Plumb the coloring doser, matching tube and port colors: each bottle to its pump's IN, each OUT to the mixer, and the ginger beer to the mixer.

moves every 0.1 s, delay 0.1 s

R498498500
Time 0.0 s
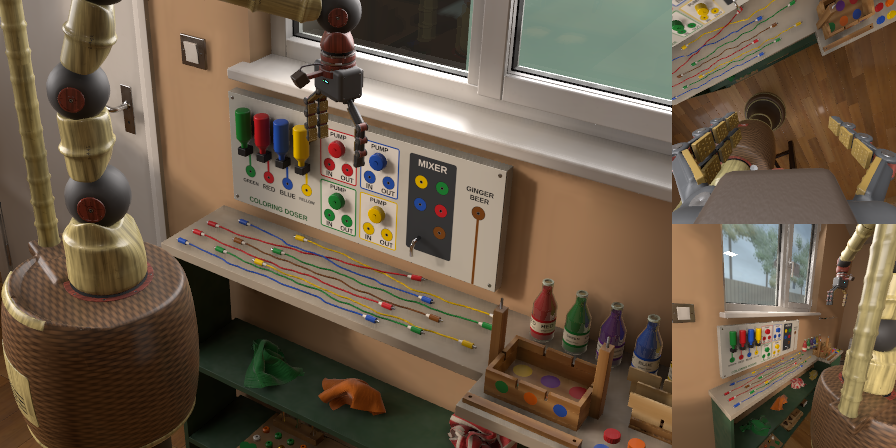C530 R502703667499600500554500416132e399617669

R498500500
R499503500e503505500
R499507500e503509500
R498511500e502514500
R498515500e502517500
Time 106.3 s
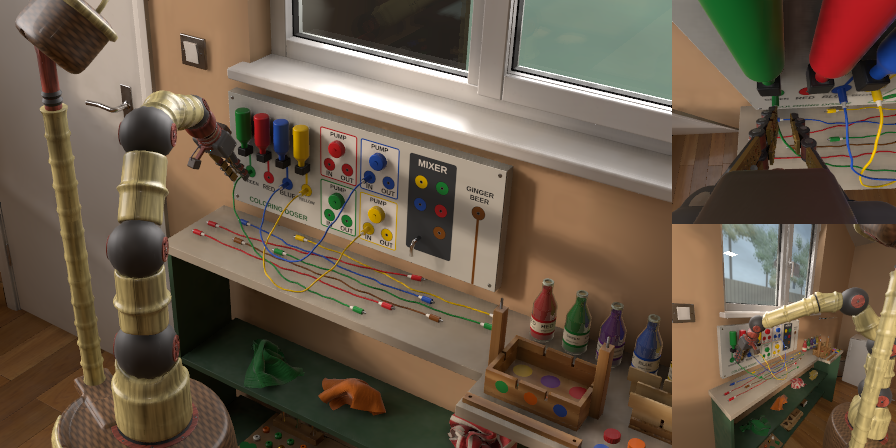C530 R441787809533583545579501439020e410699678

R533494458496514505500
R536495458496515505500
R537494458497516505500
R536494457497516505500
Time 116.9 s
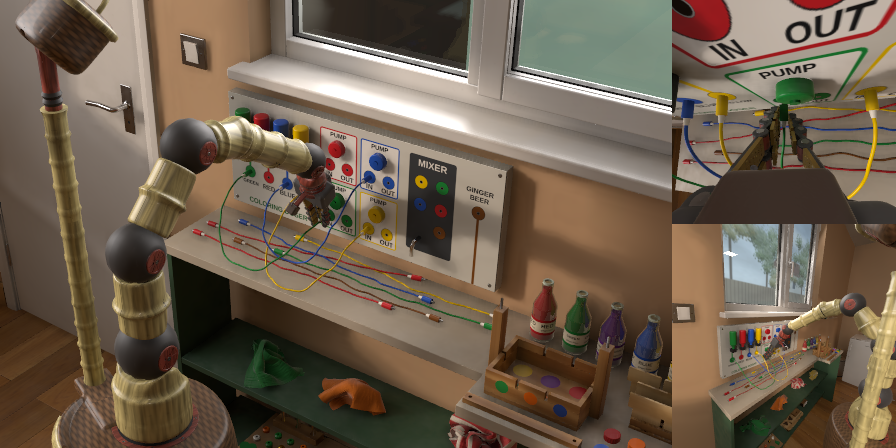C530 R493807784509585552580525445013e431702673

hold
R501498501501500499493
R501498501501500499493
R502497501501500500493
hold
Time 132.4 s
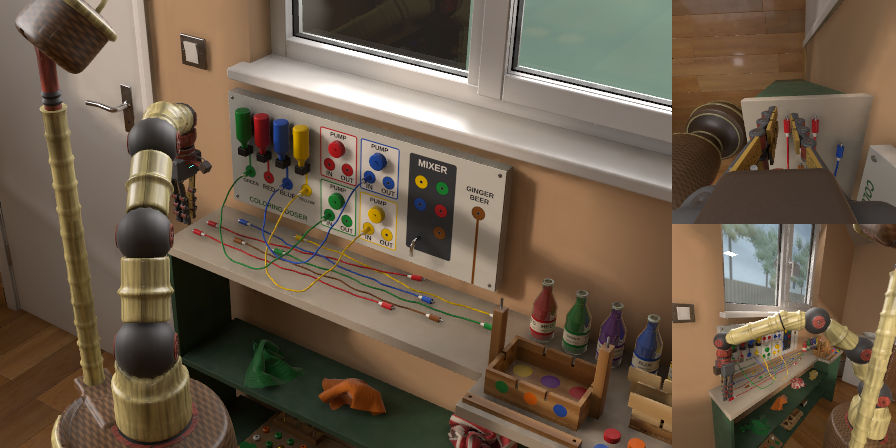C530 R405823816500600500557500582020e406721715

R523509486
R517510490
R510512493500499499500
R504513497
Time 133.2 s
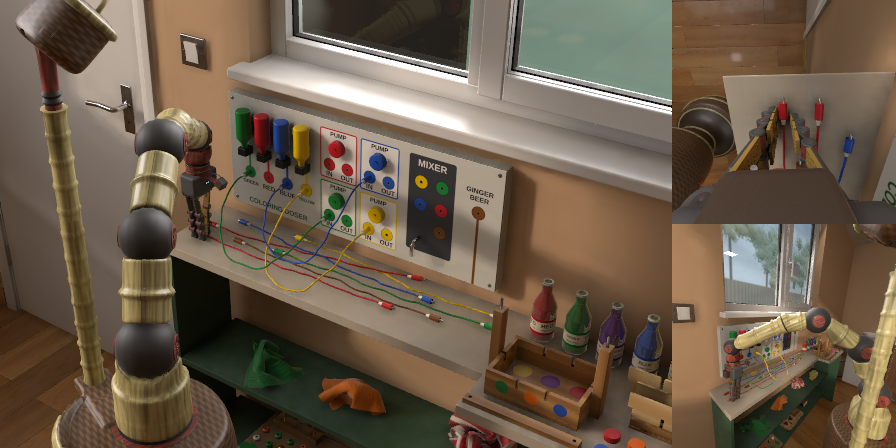C530 R413831811500600500556500583020e409721714

R500501498500500500492
hold
hold
hold
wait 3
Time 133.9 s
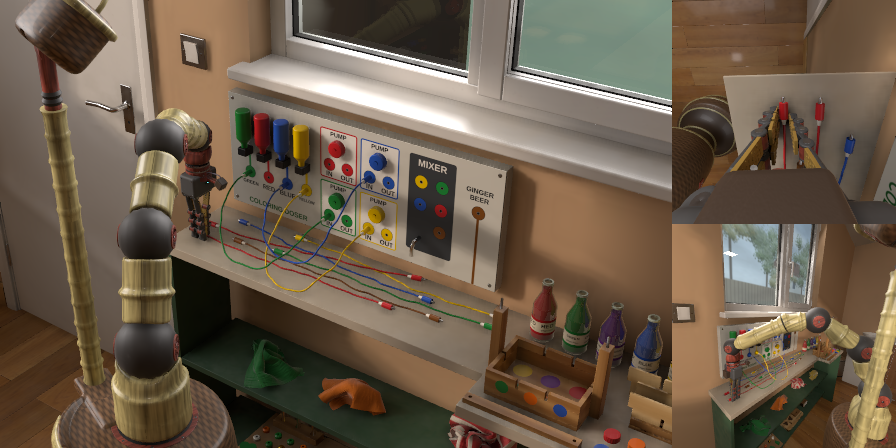C530 R413831811500600500556500583013e409721714

hold
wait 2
R500489499501501500500
R501477498501502500500
R502465493502507501500
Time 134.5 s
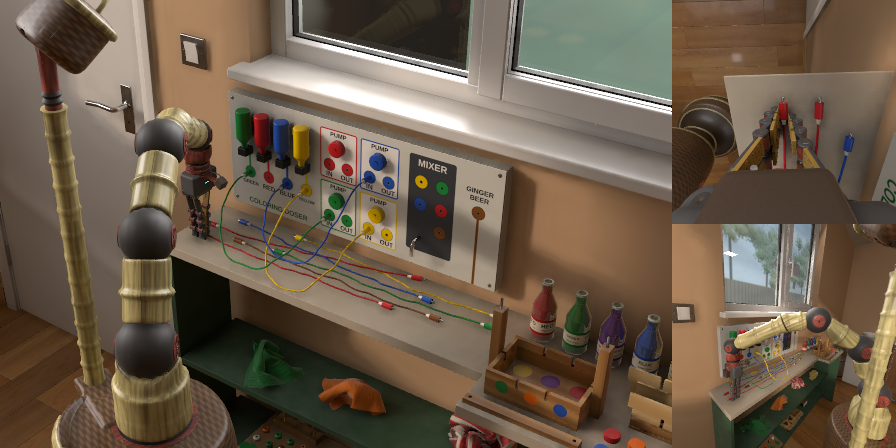C530 R413827811500600500557500582013e410719713

R504461487504512502500
R505464484505515502500
R506471483505517503500
R505478484505518503500
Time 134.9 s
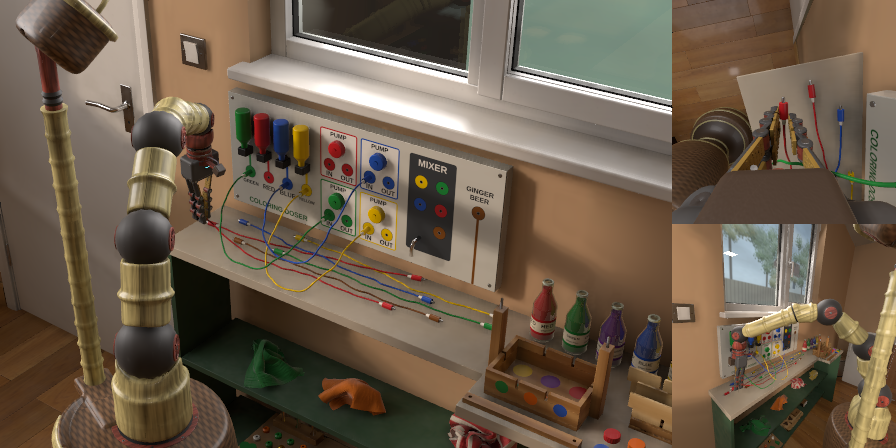C530 R415813805497600508573497568013e411710701

R506479485505517503500
R506479484504517503500
R506478483504518503500
R506479483505518503500
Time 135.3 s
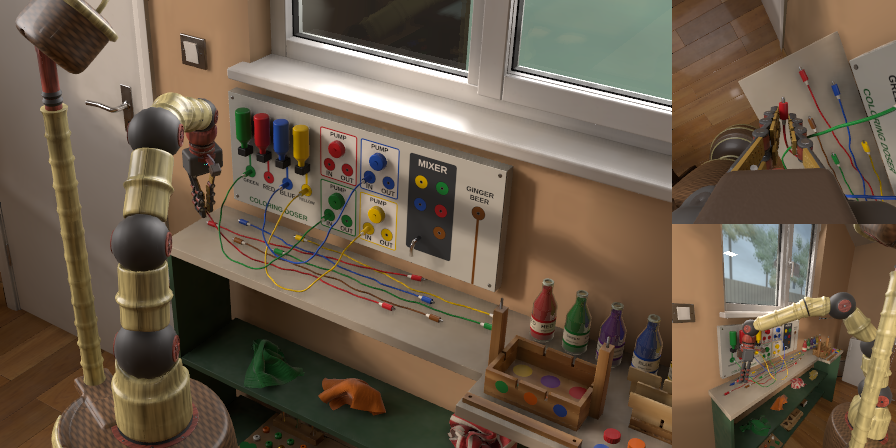C530 R418805799496599516589496546013e411703689

R506479483505517503500
R507480485505517503500
R508481487505518502500
R509484489505518502500
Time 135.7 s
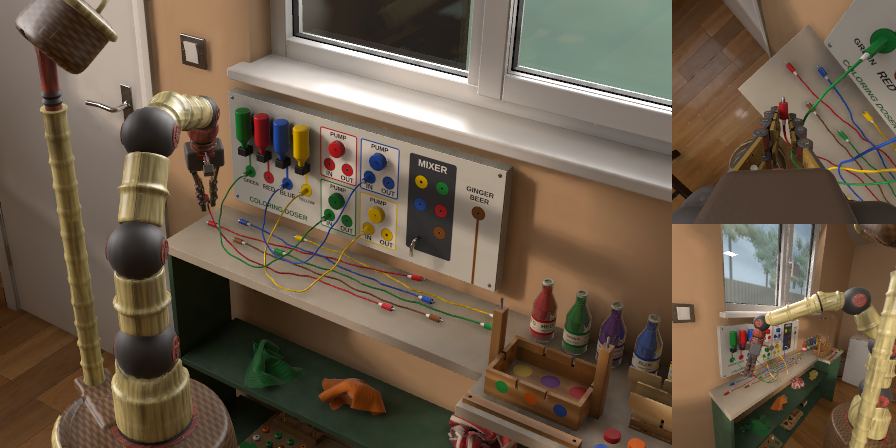C530 R421797793497597525598497521013e411698676

R510486493505518501500
R512490496505518501500
R514493499505517500500
R516496502505517500500
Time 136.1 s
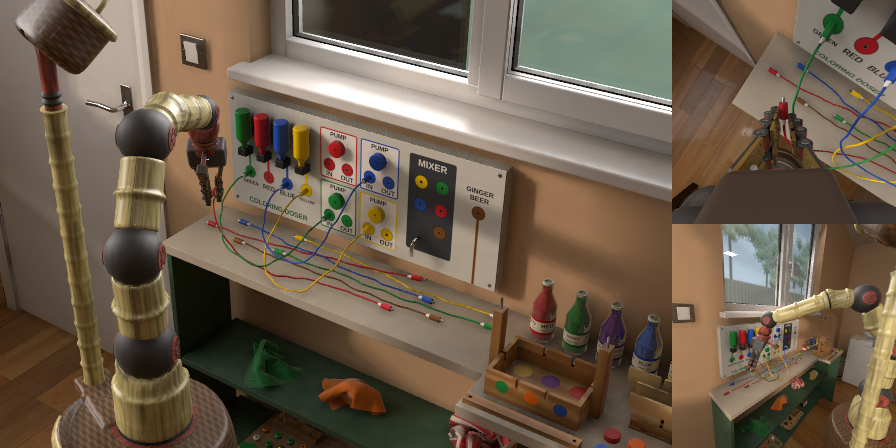C530 R426793791504595532600498494013e411696670

R518498505506518499500
R520501509506518499500
R520502511506518498500
R521504512506518498500
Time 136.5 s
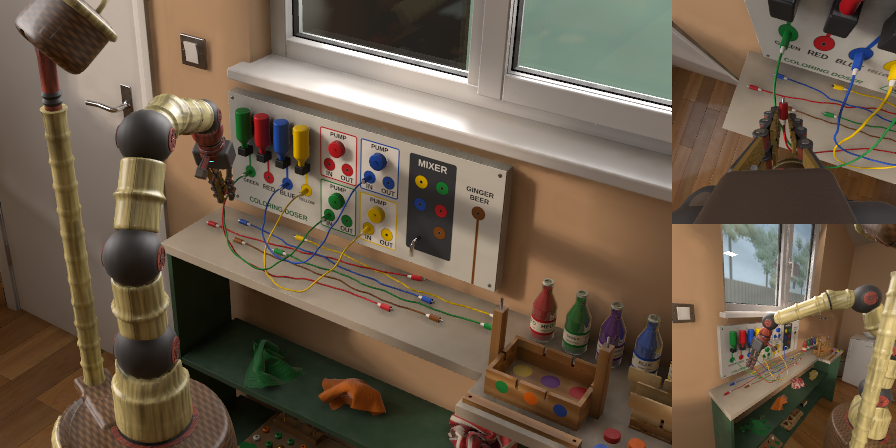C530 R435794796514592538595499468013e411697671

R521505513506517498500
R523507516505516498500
R524508519504514498500
R520508519503509498500
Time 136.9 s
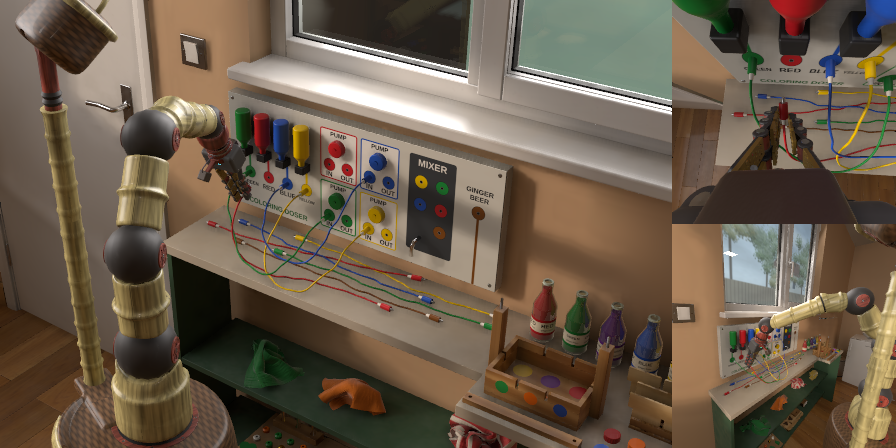C530 R445798803526588539584500446013e413700678

R513506515
R506502508
R502499502501500500500
hold
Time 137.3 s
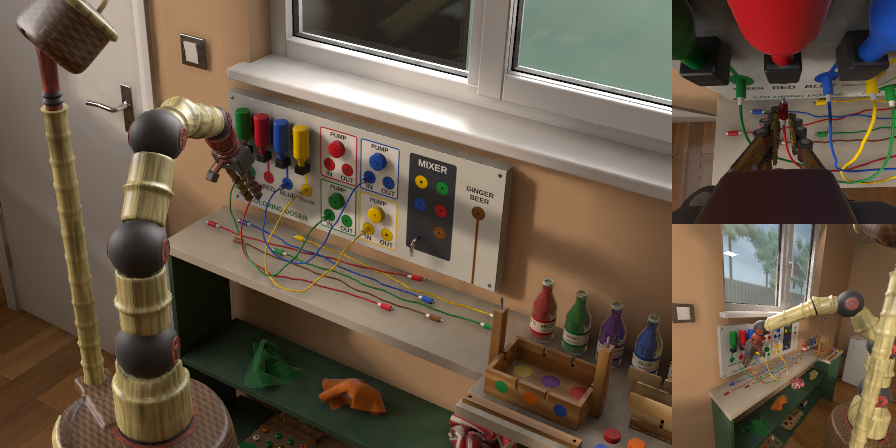C530 R449800808527588539582500443013e414702683

hold
hold
R503498503
R507497507501500499500
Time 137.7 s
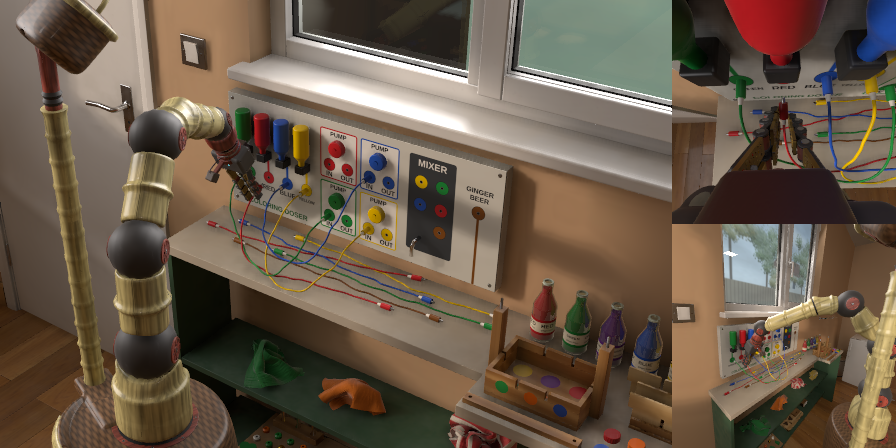C530 R449800808527588540582500443013e414703684

R508496508
R506494507
R504493505
R503494503
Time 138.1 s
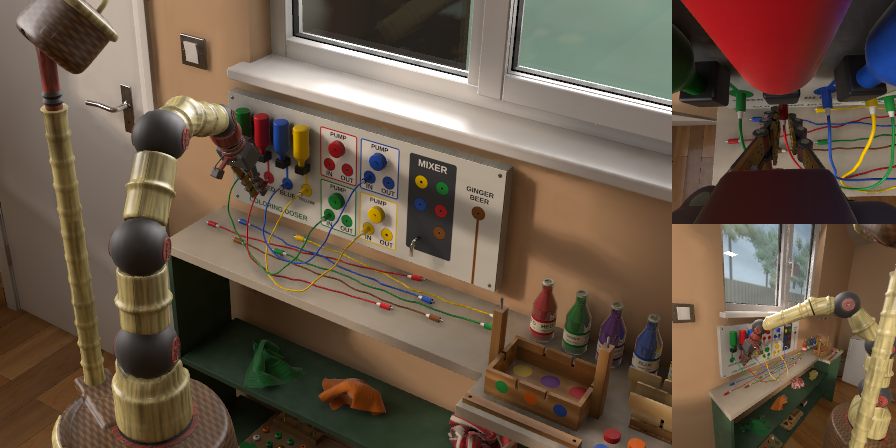C530 R452799812528587540582500443013e415703686

R503495502
R502496501501500500500
R501494501502500499500
R499491500503500498500
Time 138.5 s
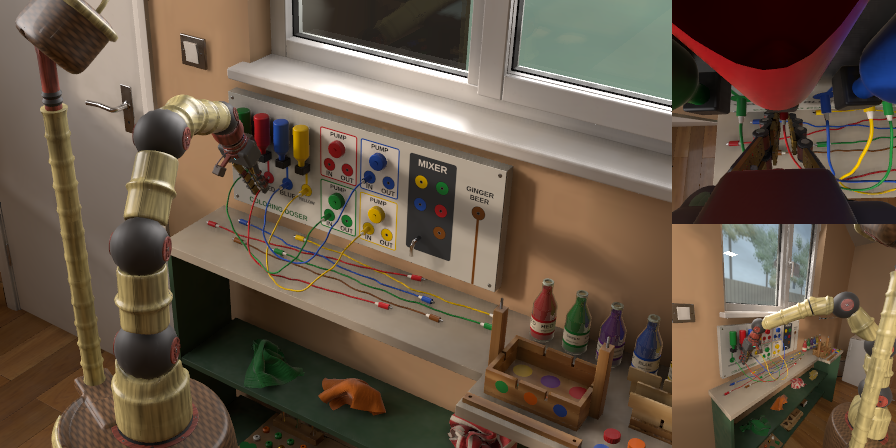C530 R453798813528587541582500443013e415704686

R499488499504500498500
R499486499505500498500
R499487500505500497500
R499490500504500497500
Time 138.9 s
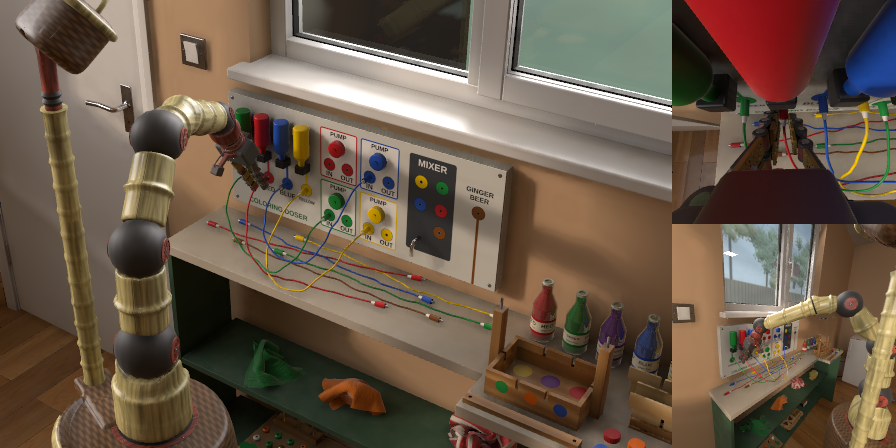C530 R452795812531584545582500443013e414702683

R500494500
R501498500
R501500500
hold
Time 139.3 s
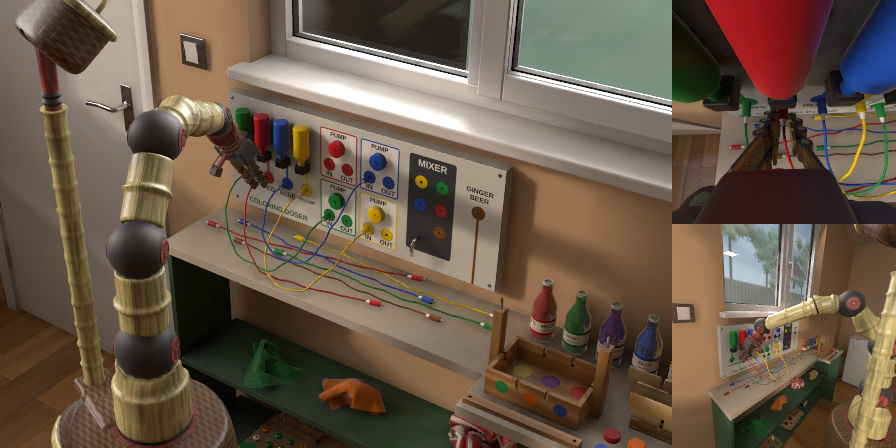C530 R452794812532583546582500443013e414702682

hold
hold
R501499500500500500493
R501499500500500500493
R501499500500500500493
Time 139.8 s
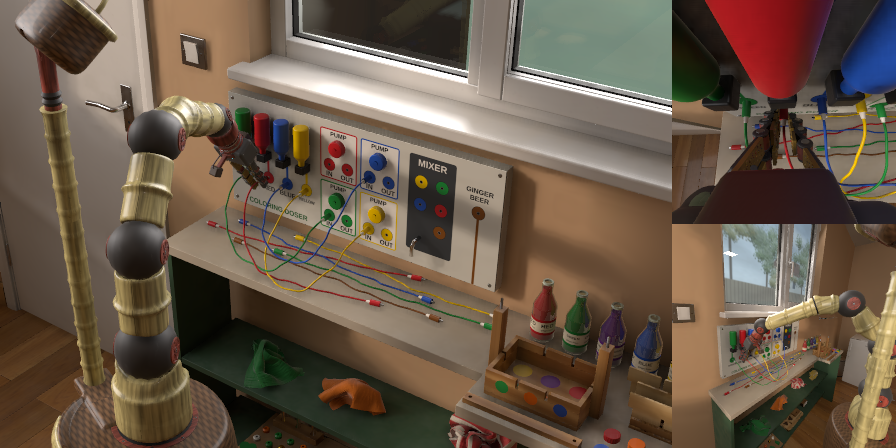C530 R452794812532583546582500443013e414702682

hold
hold
hold
hold
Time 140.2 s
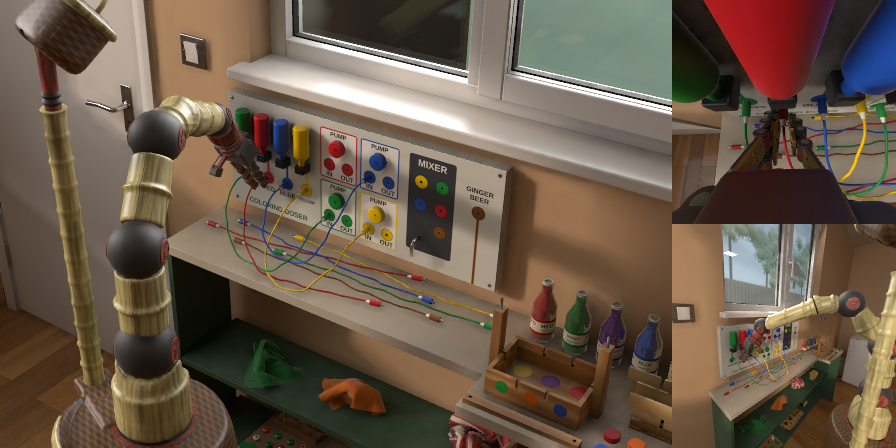C530 R452794812532583546582500443012e414702683

hold
R501499500501500499500
R501499500502499498500
R502499499503498497500
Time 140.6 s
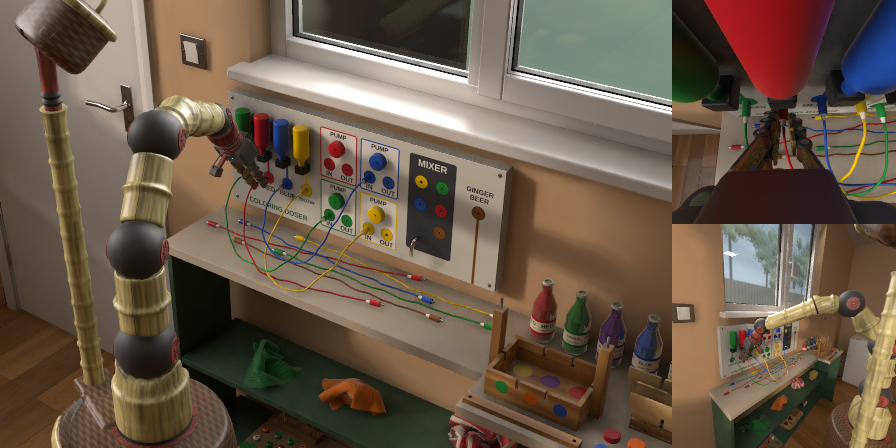C530 R452794812533582547582500443012e414702682

R502498500503498499500
R503497502502499501500
R504497504502500502500
R506497507
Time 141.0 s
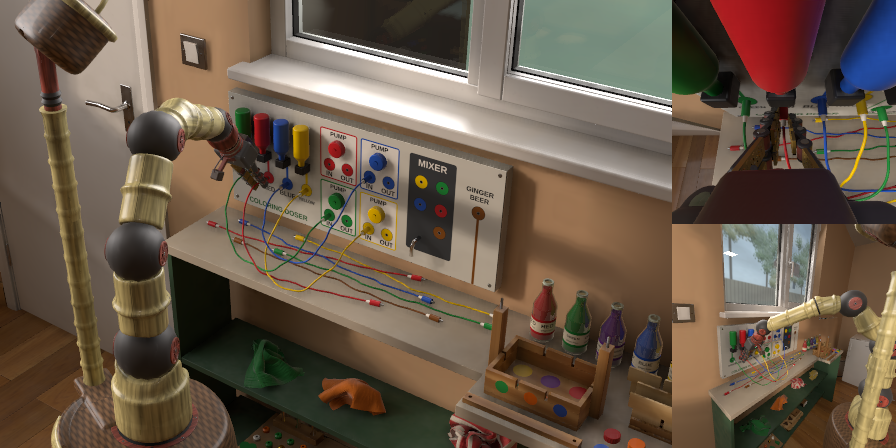C530 R452795812531581550584501445012e414702681

R507497508503500501500
R507497509504500501500
R508498510505500502500
R509498512506501502500
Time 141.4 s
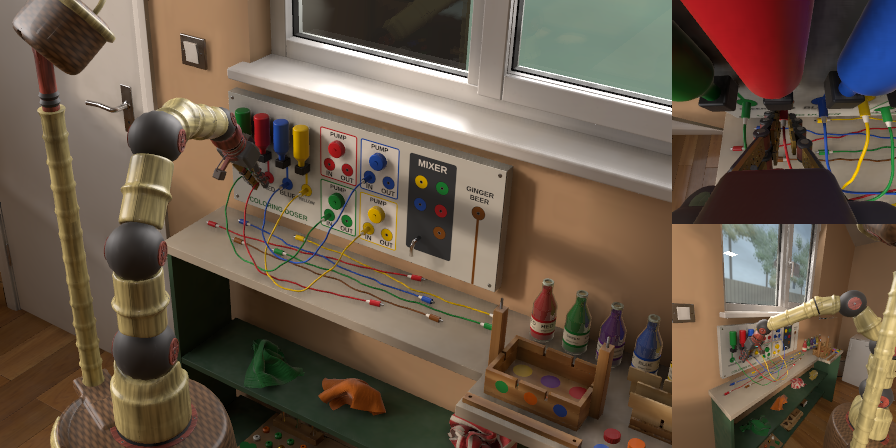C530 R453795813529581551584505445012e415702682

R510498512506501502500
R507498508506500502500
R505498505
R502498501
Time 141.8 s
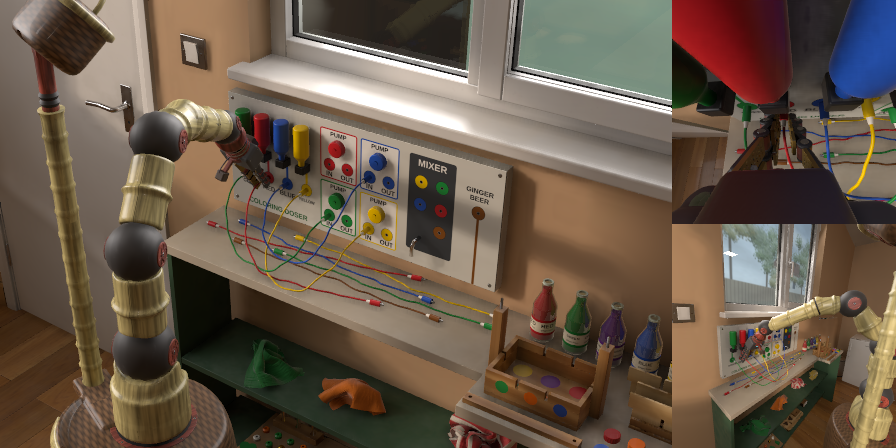C530 R454795814525579555583511446012e416702681

R501498499
R500497498
R500497498501500500500
hold
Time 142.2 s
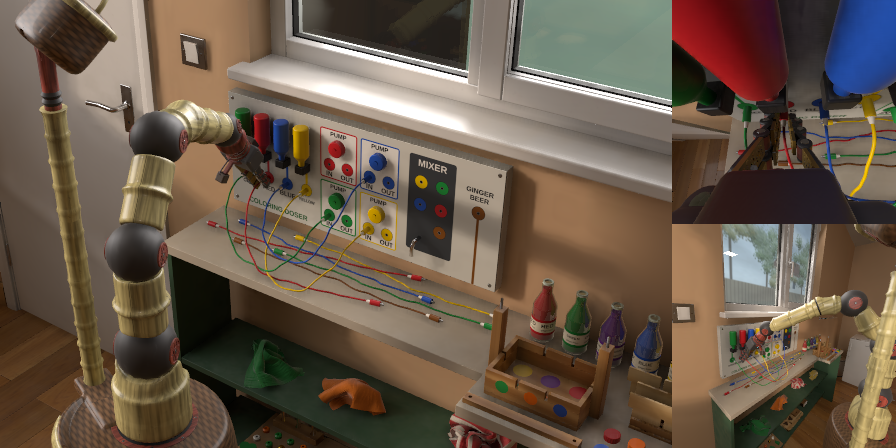C530 R454795814526579556583512446012e415701679

hold
R500497498501500500510
R500497498501500500508
hold
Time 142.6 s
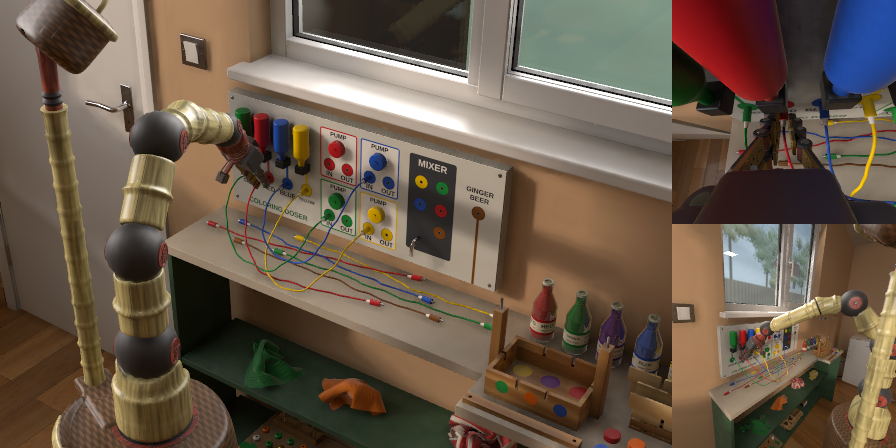C530 R454795814525578557583513446012e415701679

hold
hold
hold
R499498498
R496493491
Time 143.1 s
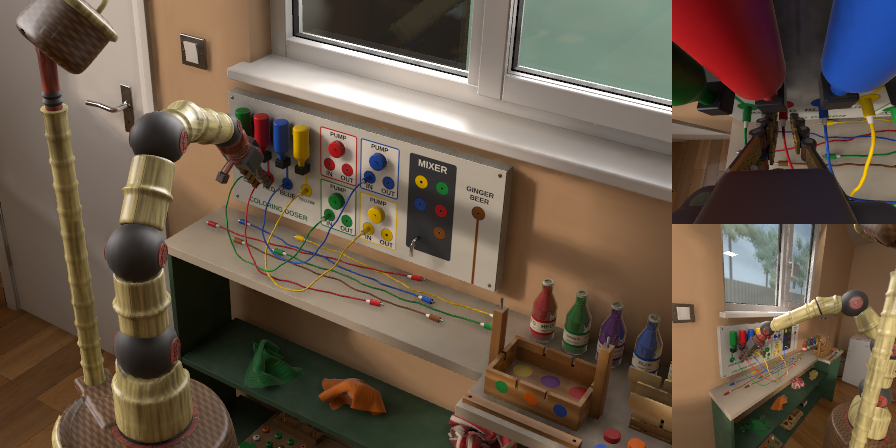C530 R454795813525578557583513446020e415701678

R493486481499501500500
R497478469499504501500
R506475462498506502500
R520478459496509503500
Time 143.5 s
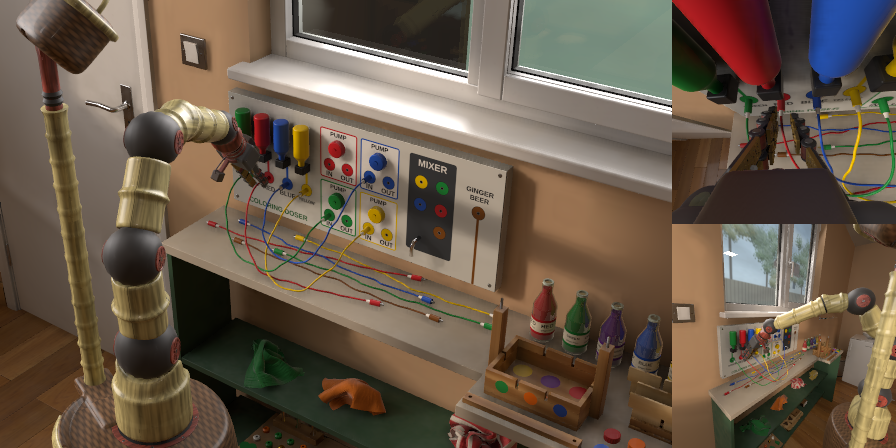C530 R452789804527579555581513443020e413697667

R532482460495512504500
R539485462495514505500
R540485462495514505500
R539484461495514504500
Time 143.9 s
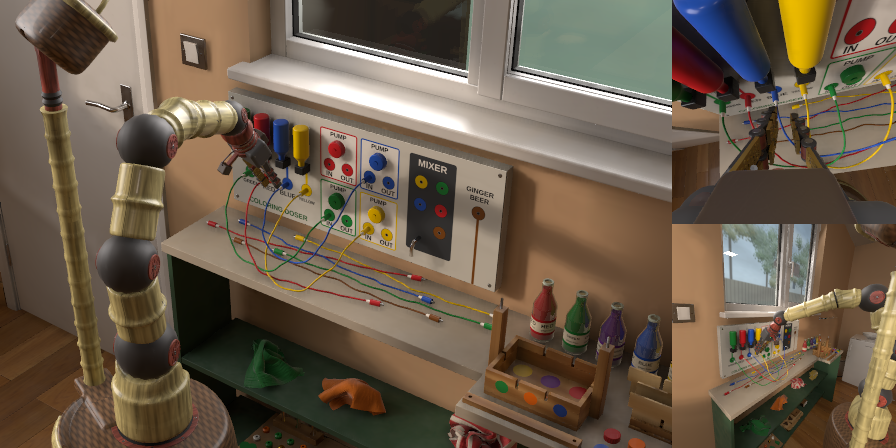C530 R466782788530584546569514429020e414695659

R539483460495514504500
R539484461495514504500
R540484462494514504500
R540485461494515504500
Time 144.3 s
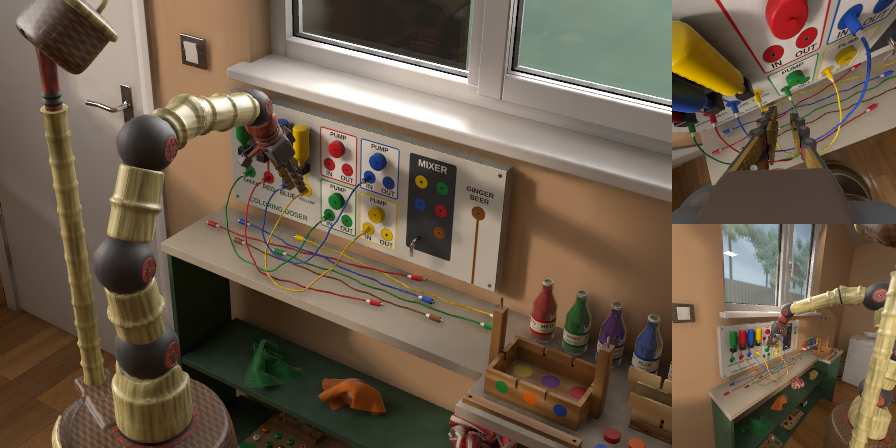C530 R482775771532588534553512416020e415693656

R539485461495515504500
R539486461495514505500
R540489461495514505500
R540498460496514505500
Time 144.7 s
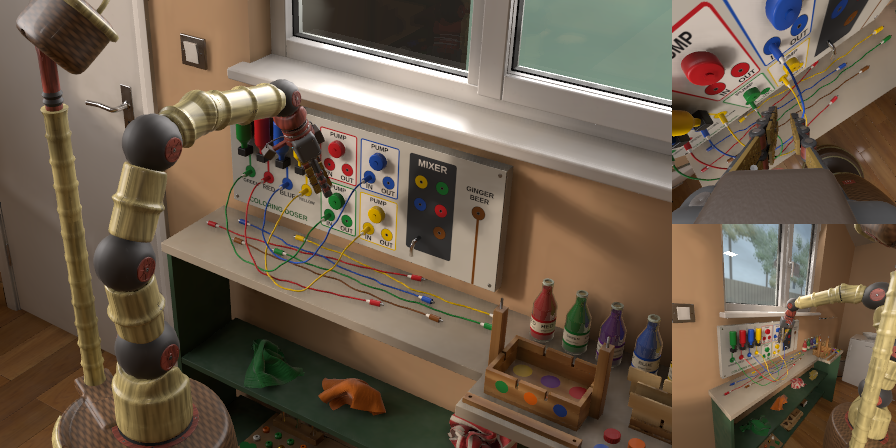C530 R499769755531593521534509406020e419693656

R539507461497514505500
R538517463498514505500
R536524465498514506500
R534528466498514506500
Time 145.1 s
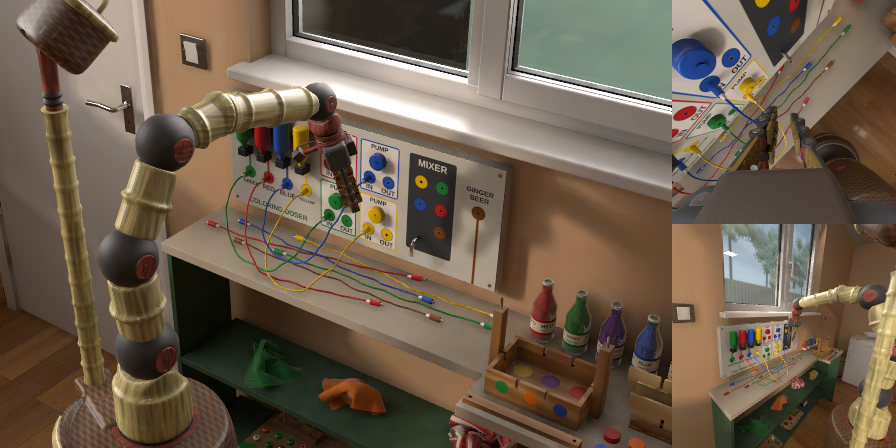C530 R515774740526596511513508401020e426694658

R534528466498514506500
R534528466499514505500
R534528466499514505500
R533529467499514506500
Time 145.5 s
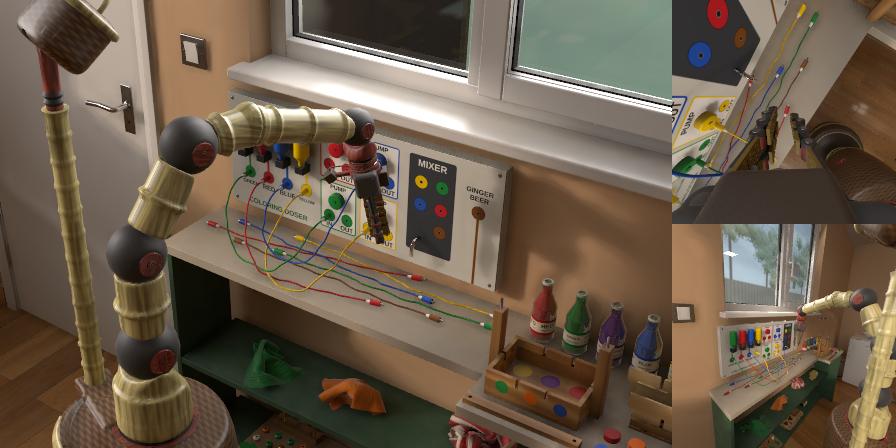C530 R530787726519598505492506401020e437697661

R530532469499514506500
R522539478499515506500
R512545489499516507500
R499549503500515507500
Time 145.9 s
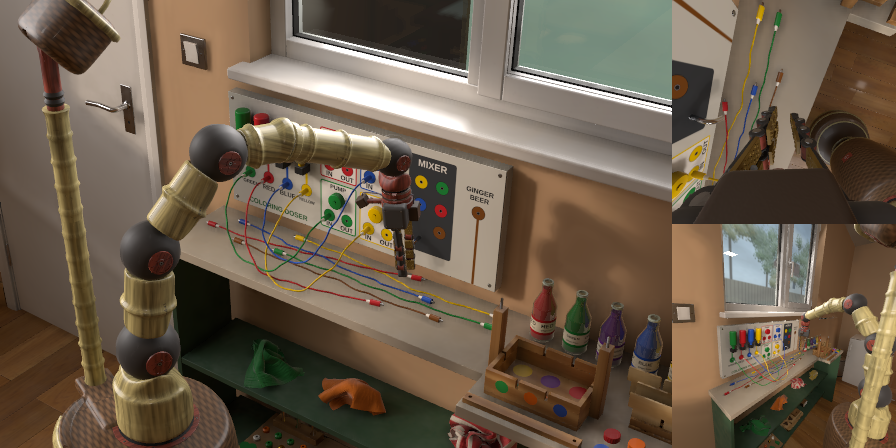C530 R542803715509600500470503405020e450704665

R489547514501513505500
R482537523501509503500
R479525528501506502500
R482514526501503501500
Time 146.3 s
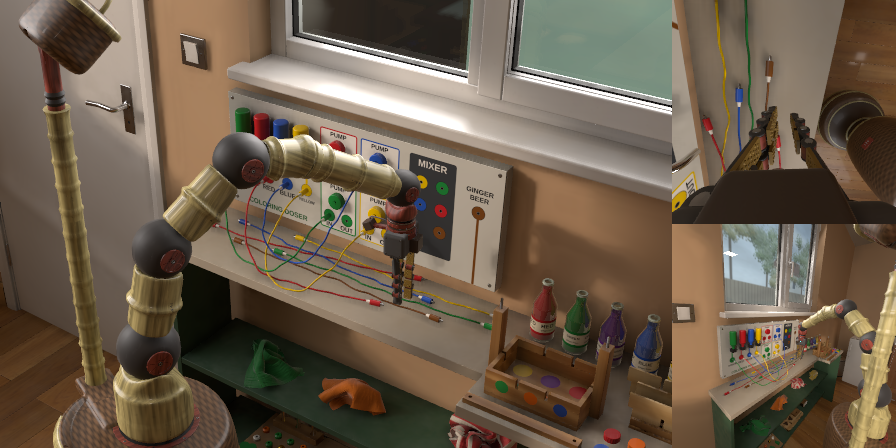C530 R537822722501600500454500411020e455709672

R487505519
R493500510
hold
hold
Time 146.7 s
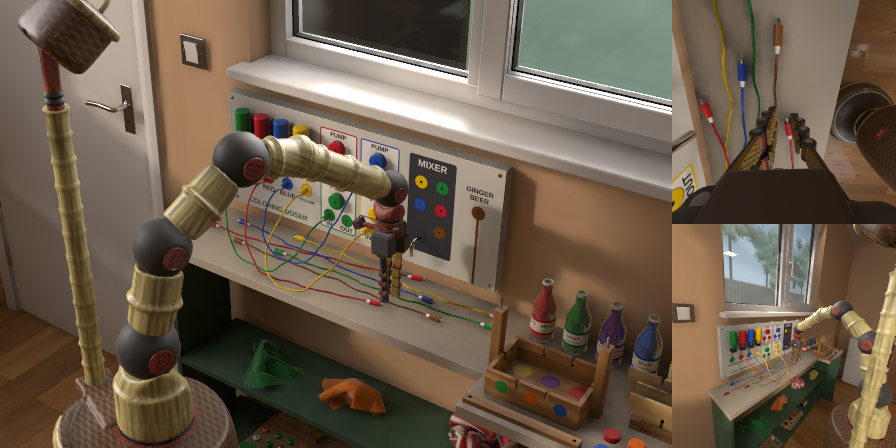C530 R532825729501600500452501412020e454710674

hold
R493499501500498500500
R485500503500496500500
R479501504500494500500
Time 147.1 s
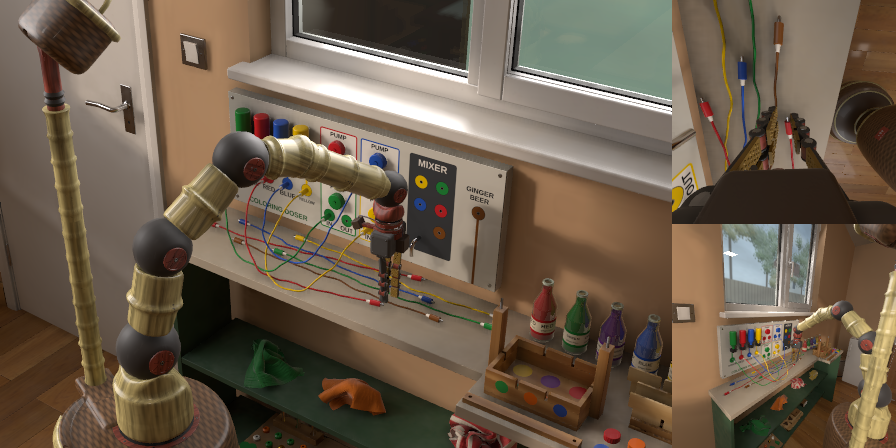C530 R530825730500600500454501411020e453709674

R478502504500494501500
R483506503500495501500
R490510502500497500500
R496511501
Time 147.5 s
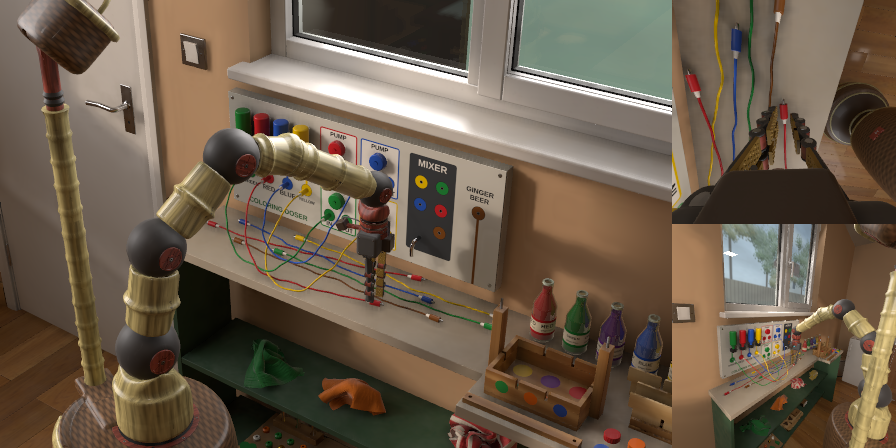C530 R523827732500600500461500408020e450708675

R498510499
R499506498
hold
R500500499500500500491
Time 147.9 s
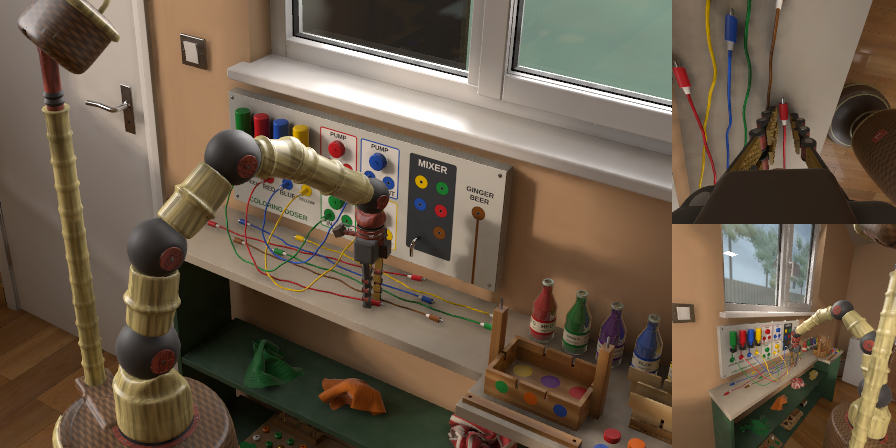C530 R522831732500600500461500408020e451709675

hold
hold
hold
hold
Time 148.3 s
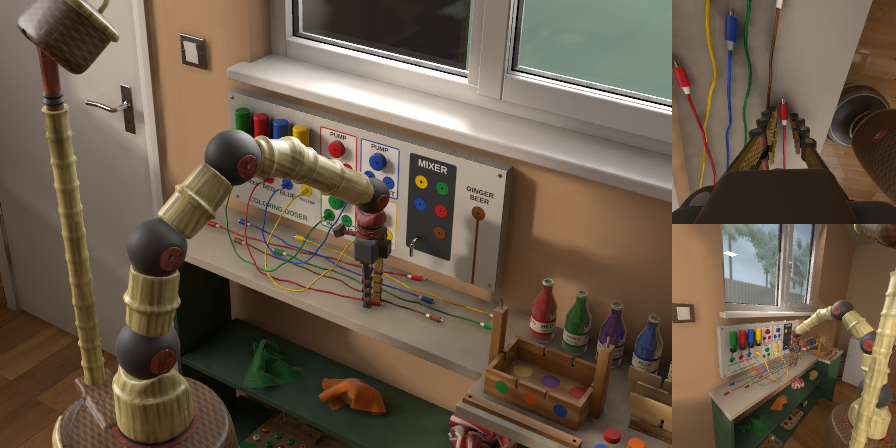C530 R522831732500600500461500408020e451709675

R499500499
hold
hold
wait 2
R499489498
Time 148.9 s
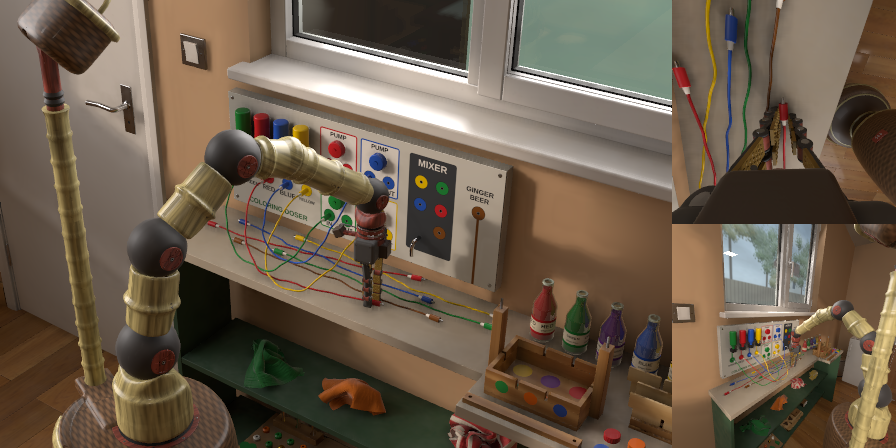C530 R522831732500600500461500408013e451709675

R498477498500499500500
R493464496500496499500
R486457492500492498500
R479455489500488497500
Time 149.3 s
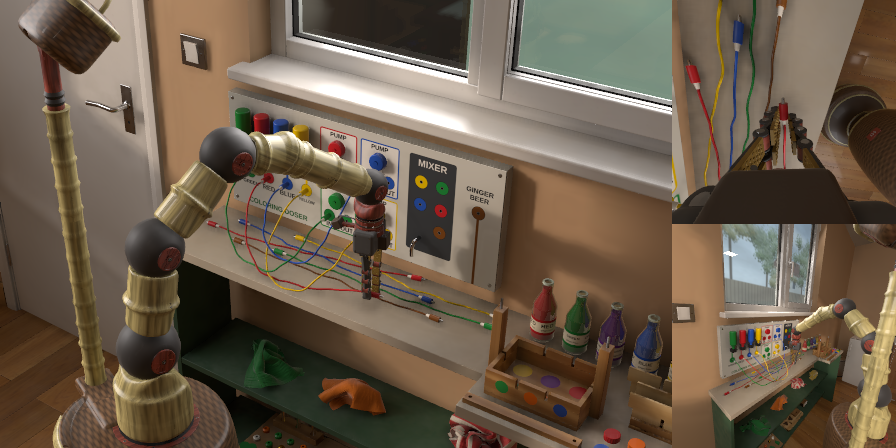C530 R520821731501600500465500406013e444704670

R473458487499484496500
R470462487499482495500
R469462488499482496500
R470462489499482496500
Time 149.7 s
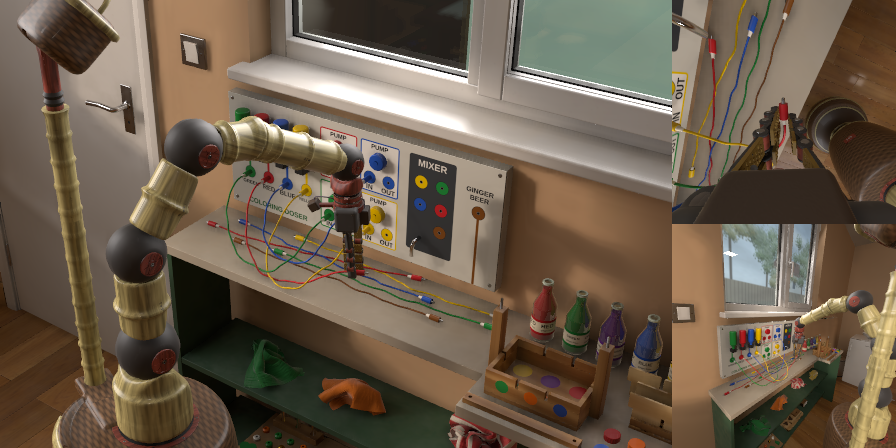C530 R508804726508600501489502401013e428696659

R471463492499482496500
R470466499500482496500
R470468507500482496500
R470470517500483496500
